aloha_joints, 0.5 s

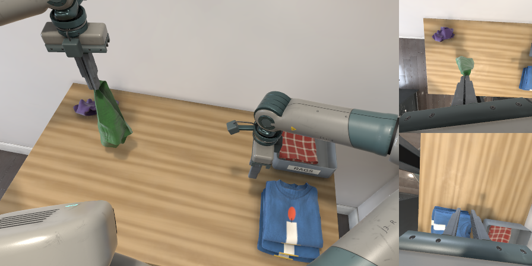R joints 116 43 -119 122 -79 71 -22, 506 -211 198, -1 0 -100, 100 8 -1, 31. L joints 115 46 -87 109 114 -104 81, 520 244 402, 0 0 -100, 26 -97 0, 2. Torso joints 713. Base. Camera 55 -149 961, 57 13 -81, 26 -97 2
[2.011, 0.811, -1.510, 1.904, 1.988, -1.819, 1.419, 0.01, 2.024, 0.744, -2.076, 2.132, -1.378, 1.245, -0.379, 0.24, 0.713, 0.000, 0.000, 0.000]

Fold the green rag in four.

[2.012, 0.806, -1.507, 1.900, 1.993, -1.822, 1.410, 0.01, 2.024, 0.745, -2.075, 2.133, -1.379, 1.244, -0.379, 0.24, 0.713, 0.000, 0.000, 0.000]
